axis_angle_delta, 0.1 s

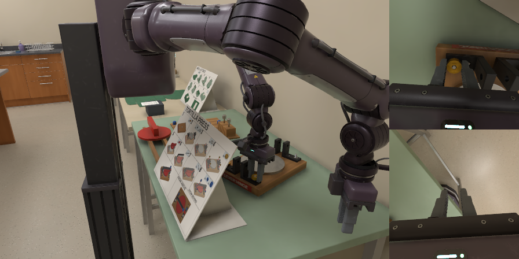R 463 -422 968, -1 0 -100, -34 -94 0, 22. L 399 -57 880, 0 0 -100, -49 87 0, 26. Base. Camera 64 -868 1396, 14 92 -37, 99 -16 -2

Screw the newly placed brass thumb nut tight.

right position: 0.0 0.0 0.0
left position: 0.0 -0.1 0.1; rotation: 0.11 0.11 0.99 0.5; gripper: 4.1
base: 0.0 0.0 0.0
